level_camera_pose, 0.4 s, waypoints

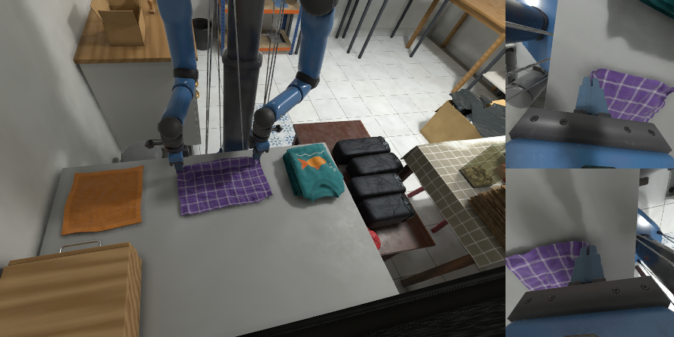R -214 841 599, -1 100 2, -20 -2 98, 3. L 101 841 680, -1 100 2, 35 2 -94, 2. Base. Camera 900, 8 81 59, 99 -10 0
R446710400499600502480498598003 L525710420499600502535502406002 B500500500

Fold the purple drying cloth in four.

R449706388496599512480487597004 L529706409497599512533513406003
